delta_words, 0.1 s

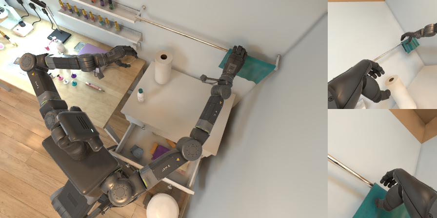R 382 665 610, 40 34 85, 15 -94 31, 46, tips 15 17 124, 21 77 125, 4 77 125, -12 78 121, -28 80 109. L -133 739 606, 64 73 24, -62 67 -40, 48, tips 15 -15 124, 21 -78 126, 4 -79 126, -12 -79 122, -28 -81 109. Base. Camera 1397, 4 91 41, 100 -5 0

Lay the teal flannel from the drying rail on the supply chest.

R right 0 tipaway 0 close 10t500506500i500494500m500494500r500494500l500495500 L right 0 close 1t500499500i500500500m500500500r500500500 B500500500
